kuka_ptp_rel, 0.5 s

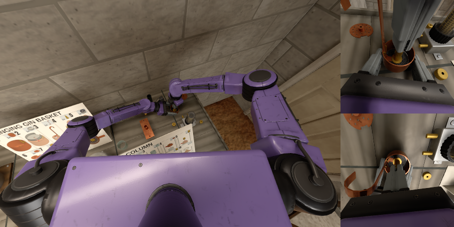R joints 83 20 65 87 -75 -74 -31, 476 -50 71, 0 0 -100, -85 -53 0, 3. L joints 47 28 91 73 -32 -32 89, 475 -42 23, 9 -88 -47, -100 -10 0, 66. Torso joints 825. Base. Head -2 66. Camera 111 -2 758, 41 -2 -91, -4 -100 0

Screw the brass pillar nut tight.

R: PTP_REL {A1 3.31, A2 -1.76, A3 -4.68, A4 -0.20, A5 2.49, A6 4.58, A7 53.96}
R: GRIP(0.3)
L: PTP_REL {A1 -0.13, A2 -0.11, A3 0.09, A4 -0.23, A5 0.05, A6 -0.10, A7 -0.14}
L: GRIP(60.0)
SET_torso({t1 1.0})
